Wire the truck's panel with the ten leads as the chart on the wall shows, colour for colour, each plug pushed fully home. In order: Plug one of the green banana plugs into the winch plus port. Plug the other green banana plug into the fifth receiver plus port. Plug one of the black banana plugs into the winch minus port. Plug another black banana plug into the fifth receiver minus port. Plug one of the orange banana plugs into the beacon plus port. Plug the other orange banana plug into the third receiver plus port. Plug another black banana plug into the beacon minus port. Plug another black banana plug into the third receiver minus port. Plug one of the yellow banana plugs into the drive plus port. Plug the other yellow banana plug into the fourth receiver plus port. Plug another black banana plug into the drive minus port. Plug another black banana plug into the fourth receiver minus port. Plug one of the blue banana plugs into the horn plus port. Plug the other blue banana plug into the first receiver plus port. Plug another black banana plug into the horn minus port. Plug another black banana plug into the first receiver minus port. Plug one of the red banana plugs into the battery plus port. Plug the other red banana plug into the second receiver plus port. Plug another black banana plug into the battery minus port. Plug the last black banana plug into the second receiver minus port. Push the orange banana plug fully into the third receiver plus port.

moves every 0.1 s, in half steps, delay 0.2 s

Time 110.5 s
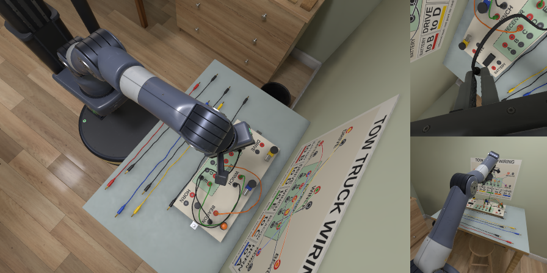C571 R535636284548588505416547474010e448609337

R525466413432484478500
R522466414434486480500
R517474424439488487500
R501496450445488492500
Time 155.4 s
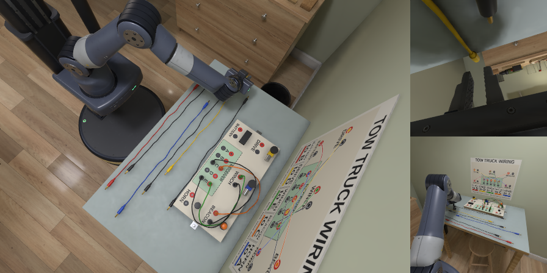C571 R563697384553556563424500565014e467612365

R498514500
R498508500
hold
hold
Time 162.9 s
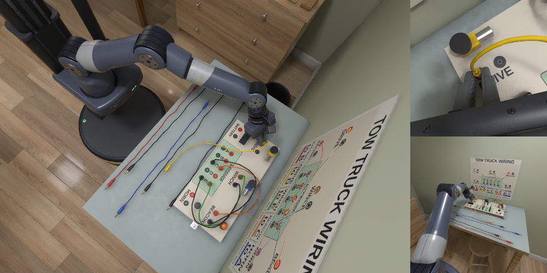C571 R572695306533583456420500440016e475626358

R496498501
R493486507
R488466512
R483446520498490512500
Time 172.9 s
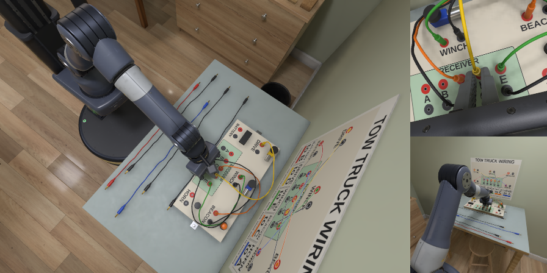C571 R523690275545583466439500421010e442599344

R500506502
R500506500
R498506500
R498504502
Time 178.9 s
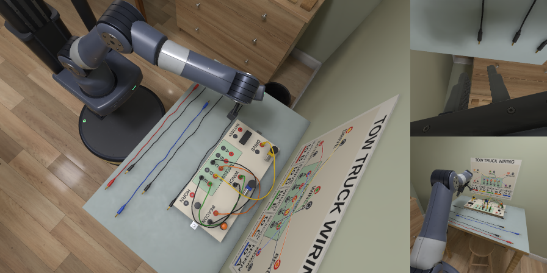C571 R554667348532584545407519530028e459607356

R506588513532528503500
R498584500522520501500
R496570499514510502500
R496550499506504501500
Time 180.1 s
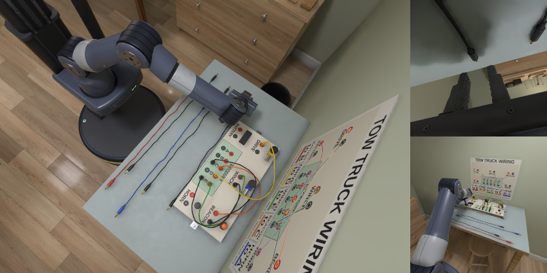C571 R560695357543567561418500558028e467617352

R498526498
R498522502
R498514502
R498508500
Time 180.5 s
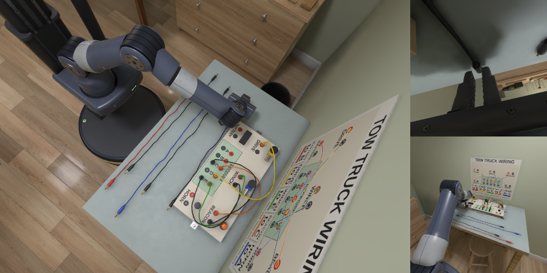C571 R561701357543567560418500558013e468620352

hold
hold
R498498500500500500487
hold
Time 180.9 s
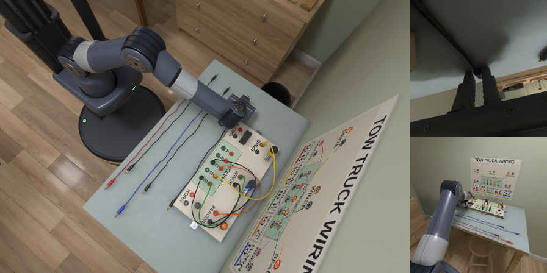C571 R561703357543567560418500558013e469621351

hold
hold
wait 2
R496480501
R491462507
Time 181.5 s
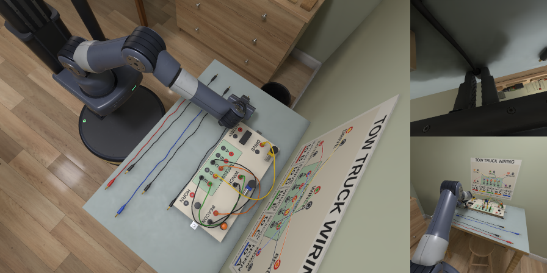C571 R561703357543567560418500558010e469621351

R473452522496498499500
R449452543494496499500
R430464563490494499500
R416478575488492500500
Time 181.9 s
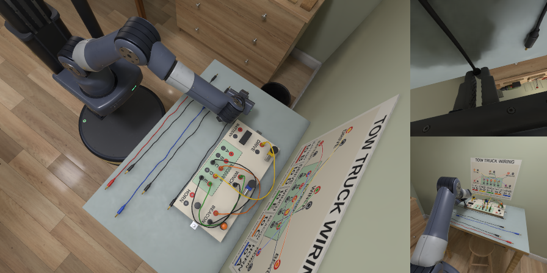C571 R557695360543568559418502557010e466615354

R412484578488492500500
R412484578488492500500
R410484578488492502500
R410484578488492502500
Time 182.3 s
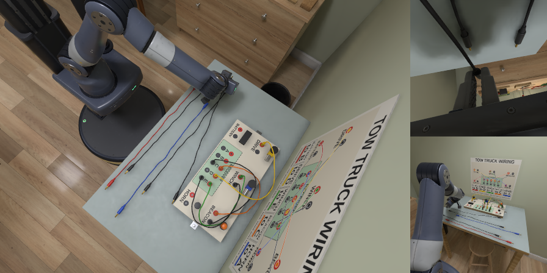C571 R539691376540573555415507553010e453599364

R410484578488492500500
R417480571486490500500
R446464526482488499500
R481448477478486501500
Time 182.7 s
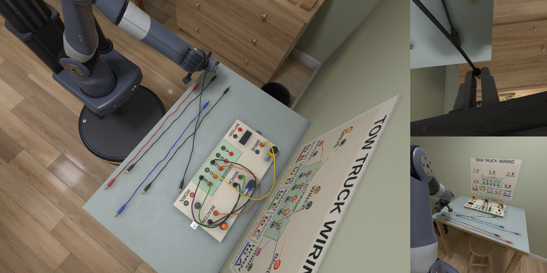C571 R520687394537578550412512547010e437588375

R515446438474482500500
R536454416470482500500
R546468406466480499500
R549478402462478499500
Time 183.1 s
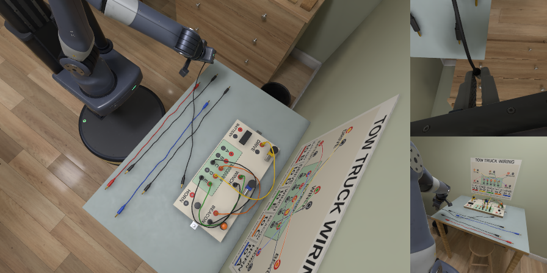C571 R518677387532586539408519533010e427584377

R548490406458476498500
R548496406456474500500
R548500408456474500500
R548500406454474497500
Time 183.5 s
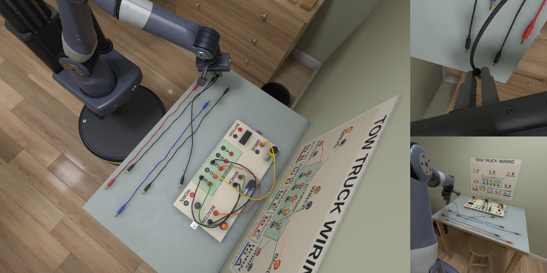C571 R529673367528595518404526510010e434587374

R548500406454474497500
R548500406454472497500
R548500406454472497500
R548498408454472497500
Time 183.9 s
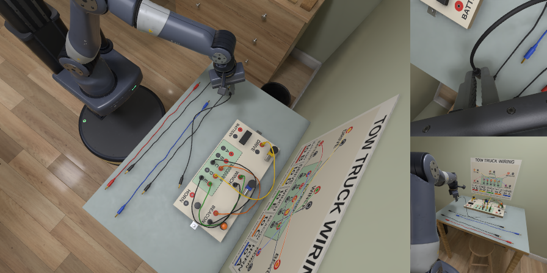C571 R539673346527596491405525482010e444592372

R548500408454474497500
R546504408454474497500
R543518409456474498500
R539534411460476498500
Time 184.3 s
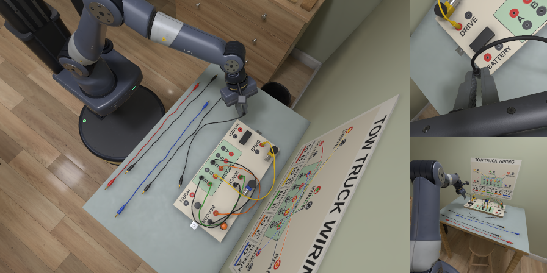C571 R550674326532588465411515456010e451597368

R529558423470482498500
R523574439480488497500
R530560450488492498500
R539534455494496499500
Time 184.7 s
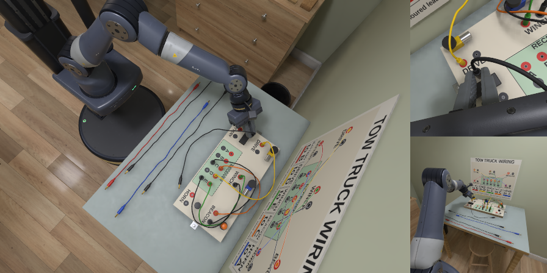C571 R558683308539577449419502441010e459605363

R535514465
R525506479
R511500492
R503498496
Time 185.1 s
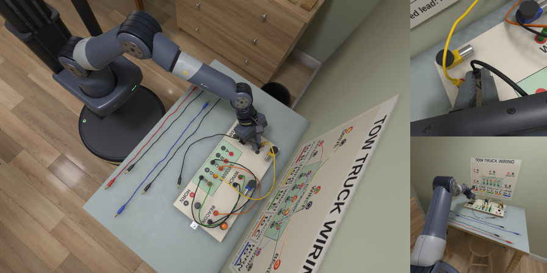C571 R565690300541575447421500439010e467615358

hold
hold
hold
hold
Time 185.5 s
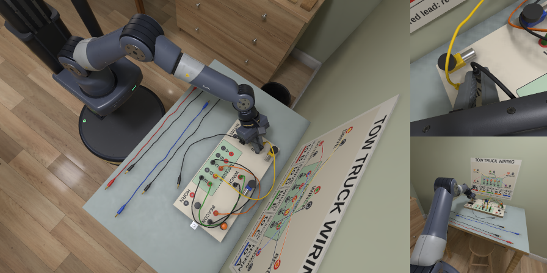C571 R566690299541574447421500439010e468617357

R500500502
hold
R500502502
R498502500
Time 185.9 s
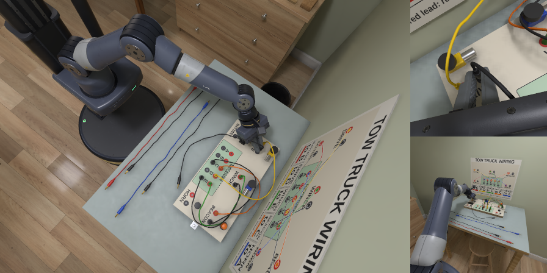C571 R567690299541575447421500439010e468617357

R498504500
R498506500
R498506500
R498508502
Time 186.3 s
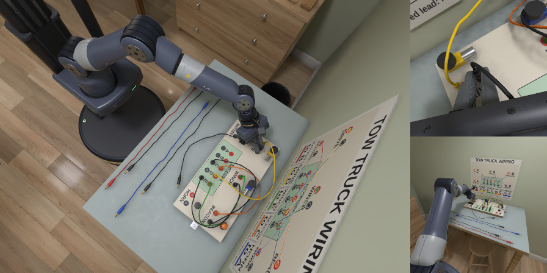C571 R567691299541574447421500439010e468617357

R498510502
R498514502
R496518501
R496518501
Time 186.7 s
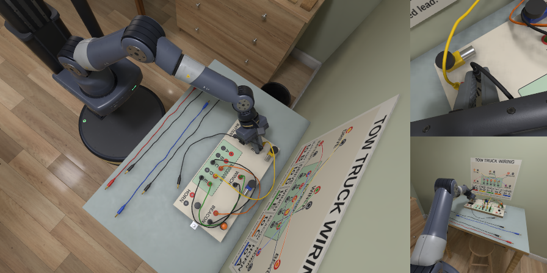C571 R567693299541574447421500439010e469618357

R496520501504500503500
R498524502505500505500
R496528501
R496528501505500505500
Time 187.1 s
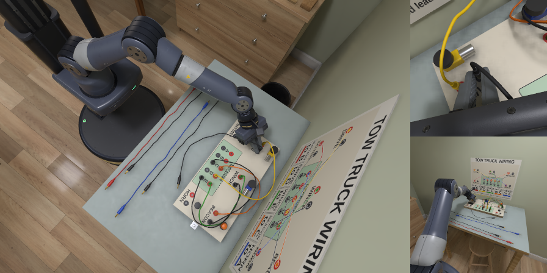C571 R567694299541574447421500439010e469618357

hold
R496520501
R496512501504500503500
R496504501502500500500
R496500499500500500500
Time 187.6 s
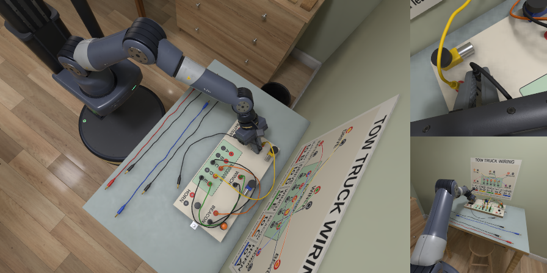C571 R567695299541575447421500439010e470619357

R498496500
hold
hold
hold
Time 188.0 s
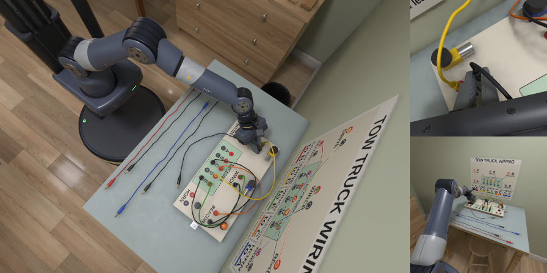C571 R567695299541575447421500439010e469619357

R498498502500500500511
hold
hold
hold
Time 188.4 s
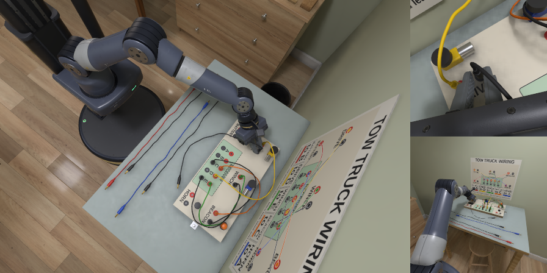C571 R567695299541575448421500439021e469619357

R496496499
R493484505
R488466512500498502500
R483448522496488512500
R478436525492478525500
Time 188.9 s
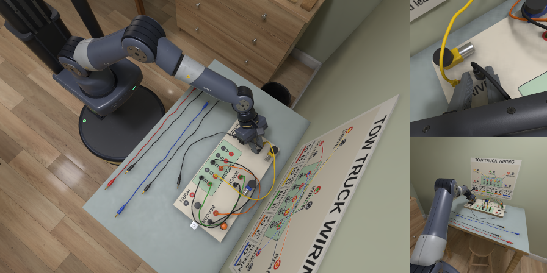C571 R566693300541575448421500439021e469618357

R476432527491470535500
R474430527490466541500
R467434519489464545500
R460442510489464545507
